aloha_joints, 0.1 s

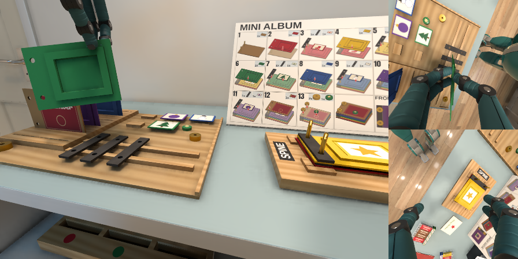R joints 101 69 -56 116 105 -89 19, 432 -128 1048, 8 21 -97, 58 79 21, 114, tips 0 -66 145, 12 65 147, -12 65 147. L joints 86 102 -53 110 122 -95 69, 380 349 1051, -10 -21 -97, -82 -54 21, 0, tips 0 6 143, 12 -8 146, -12 -8 146. Torso joints 442. Base. Head 30 21. Camera 185 46 1020, 81 47 -36, 50 -87 0
[1.502, 1.785, -0.920, 1.927, 2.128, -1.661, 1.207, 0.00, 0.000, 0.006, 0.143, 0.012, -0.008, 0.146, -0.012, -0.008, 0.146, 1.770, 1.204, -0.986, 2.030, 1.830, -1.554, 0.329, 0.90, 0.000, -0.066, 0.145, 0.012, 0.065, 0.147, -0.012, 0.065, 0.147, 0.442, 0.000, 0.000, 0.000, 0.523, 0.365]

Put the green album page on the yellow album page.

[1.543, 1.666, -0.919, 1.850, 2.168, -1.667, 1.389, 0.00, 0.000, -0.009, 0.135, 0.012, 0.008, 0.138, -0.012, 0.007, 0.138, 1.775, 1.189, -0.979, 2.018, 1.844, -1.483, 0.256, 0.90, 0.000, -0.066, 0.146, 0.012, 0.066, 0.147, -0.012, 0.065, 0.147, 0.441, 0.000, 0.000, 0.000, 0.524, 0.364]
